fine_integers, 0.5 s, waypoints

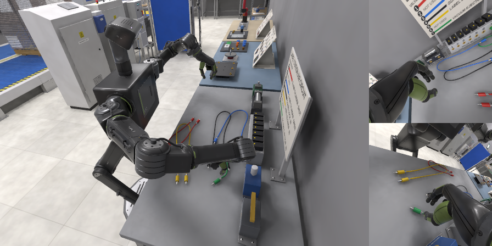R 454 -215 87, 0 0 -100, -65 76 0, 24, tips 15 27 124, 24 66 125, 6 66 125, -10 40 66, -21 39 60. L 352 308 254, 0 -1 -100, -100 -6 0, 24, tips 15 -28 124, 24 -66 126, 6 -67 125, -10 -40 66, -22 -39 60. Base. Camera 471 -752 749, -20 76 -61, 98 20 -8
45425,-21526,8667,-10920,29422,23,2387,1512,2707,12407,2429,6583,12521,613,6605,12530,-980,3994,6583,-2149,3894,5953,35200,30823,25380,22849,-21496,76,2402,1500,-2756,12435,2356,-6649,12556,584,-6667,12520,-970,-4010,6626,-2151,-3908,5967,0,0,0

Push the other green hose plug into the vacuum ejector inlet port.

45478,-21558,5884,-11697,29211,-28,2373,1498,2746,12431,2425,6572,12589,609,6584,12537,-980,3999,6575,-2131,3895,5956,35200,30805,25381,22850,-21500,81,2399,1512,-2734,12438,2287,-6619,12534,582,-6685,12527,-971,-4013,6640,-2048,-3914,5970,1,-2,-1
